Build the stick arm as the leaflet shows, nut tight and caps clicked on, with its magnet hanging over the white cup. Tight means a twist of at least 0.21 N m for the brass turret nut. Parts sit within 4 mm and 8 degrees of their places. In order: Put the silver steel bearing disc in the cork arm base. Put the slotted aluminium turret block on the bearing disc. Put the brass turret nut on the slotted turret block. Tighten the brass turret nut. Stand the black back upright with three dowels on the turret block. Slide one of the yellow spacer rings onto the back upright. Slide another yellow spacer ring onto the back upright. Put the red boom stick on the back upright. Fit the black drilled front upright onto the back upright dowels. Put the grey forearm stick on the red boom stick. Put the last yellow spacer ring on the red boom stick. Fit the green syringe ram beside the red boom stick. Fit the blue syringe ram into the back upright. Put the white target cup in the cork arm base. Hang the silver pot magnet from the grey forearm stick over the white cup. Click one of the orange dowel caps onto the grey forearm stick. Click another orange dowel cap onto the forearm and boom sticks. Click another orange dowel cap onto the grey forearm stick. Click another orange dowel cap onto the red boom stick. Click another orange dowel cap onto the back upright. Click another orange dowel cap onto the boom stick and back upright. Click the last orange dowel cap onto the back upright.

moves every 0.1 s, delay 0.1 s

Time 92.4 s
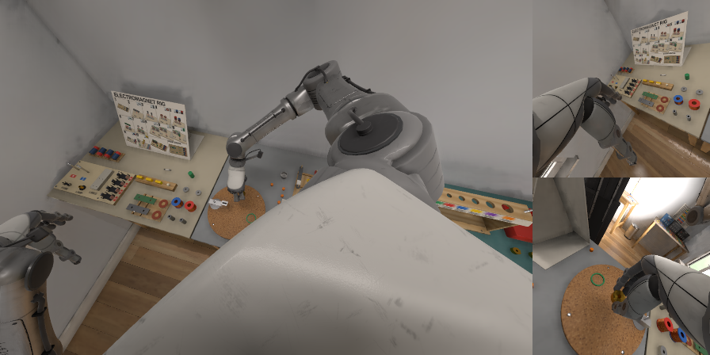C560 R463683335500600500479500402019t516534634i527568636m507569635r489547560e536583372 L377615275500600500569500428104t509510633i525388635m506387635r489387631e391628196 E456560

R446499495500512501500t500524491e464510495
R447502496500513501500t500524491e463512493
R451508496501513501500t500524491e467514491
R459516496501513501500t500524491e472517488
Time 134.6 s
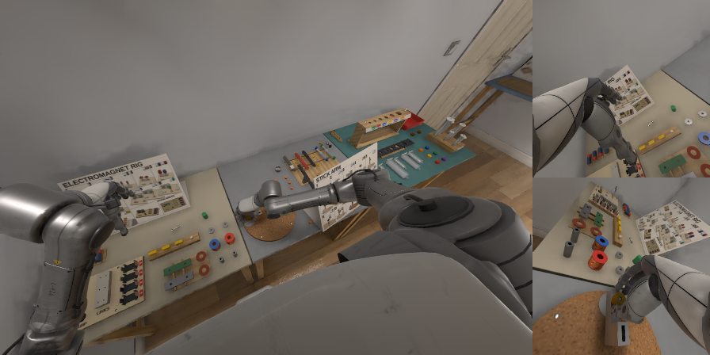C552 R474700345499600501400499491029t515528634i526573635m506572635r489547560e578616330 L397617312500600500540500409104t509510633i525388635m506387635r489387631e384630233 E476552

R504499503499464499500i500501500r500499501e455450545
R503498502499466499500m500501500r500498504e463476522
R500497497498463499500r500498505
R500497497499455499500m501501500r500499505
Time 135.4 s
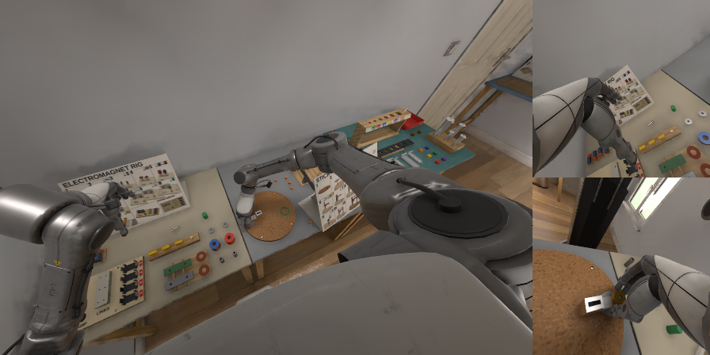C552 R475700345498600500488500401025t515530635i526571636m507571636r489544571e541598349 L397618311500600500540500409104t509510633i525388635m506387635r489387631e384630233 E476552

R501499498500491498500t501508498i500495498m500495498r500500499
R502500499500521499500t502520494i499489497m500488497r500500497e513498502
R502500499500544500500t503531488i498484495m499482494
R503499499499554500500t503532487i497484495r500500497
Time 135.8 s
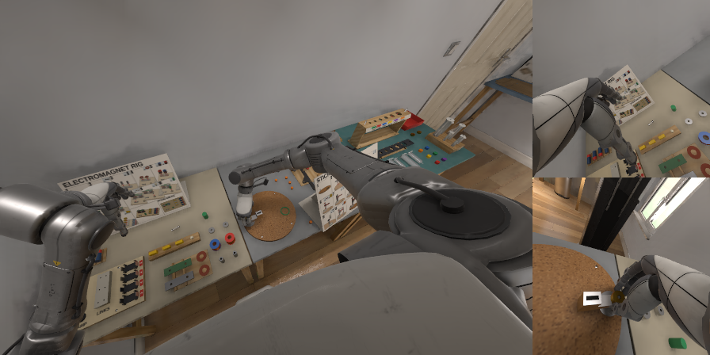C552 R475700345500600501467500406019t516532634i526568635m507567634r489544569e546597350 L397618311500600500540500409104t509510633i525388635m506387635r489387631e385631233 E476552

R503499499499554500500t503530488r500500497e547496499
R503500499500547500500t503527490i497485495m500489496r500500497
R502500499500540501500t502524492i498486496m500490497r500500497
R501499497500536501500t501519494i498489497m500492498r500500497e535515485
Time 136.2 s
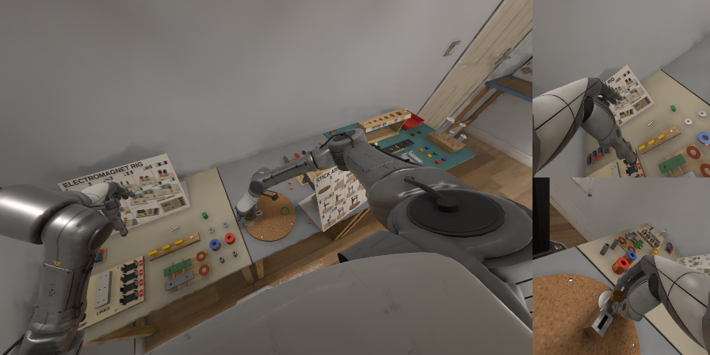C552 R475700346501600500414501449019t516533634i526569636m507568634r489544566e562595350 L397618311500600500540500409104t509510633i525388635m506387635r489387631e384631233 E476552

R501499496500537501500t501516495i498490497m500493498r500501497e546544462
R501500496500539502500t501513496i498492498m500495498r500501497e545561444
R501500497500542502500t500511497i499494498m500498499e534565432
R500499497501548501500t500510498i499495499r500501498
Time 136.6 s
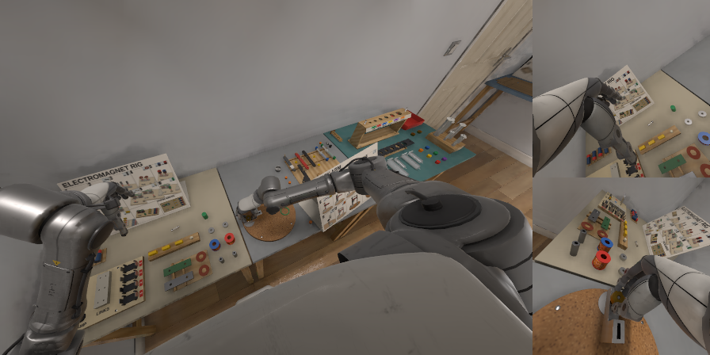C552 R474700345500600499400500495020t515532634i526568636m507567635r489545562e575609336 L397617311500600500540500408104t509510633i525388635m506387635r489387631e384630232 E476552

R500499497501553500500t500510498
R500499498502557500500t501512497r500501499
R500500498502558500500t500511497i499494498
R500500499501558499500t500510497i499495498e447539421
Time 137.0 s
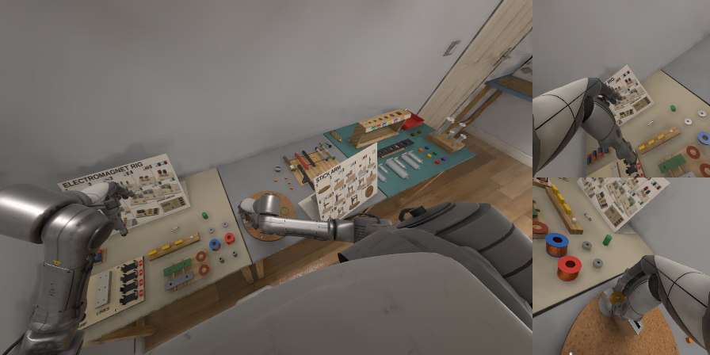C552 R475700346499600498433500574021t515531634i526568636m507568635r489546561e572642291 L397617312500600500540500409104t509510633i525388635m506387635r489387631e384630233 E476552

R501500498501552499500t500509497m500498499e447524446
R500499498502532499500t500509498
R500499499t500513496i499493498m500496498
R501499499501502499500t501517495i498490497m500493497
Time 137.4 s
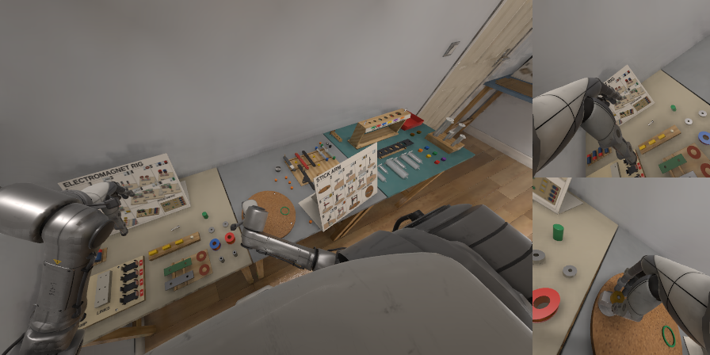C552 R475700346499600499475500597021t515531634i526569635m507568635r489546561e560648277 L397618312500600500540500409104t509510633i525388635m506387635r489387631e384630234 E476552

Rt501519494
Rt501517495m500494498
Rt500513497i499492498m500495499r499501499
Rt500513497
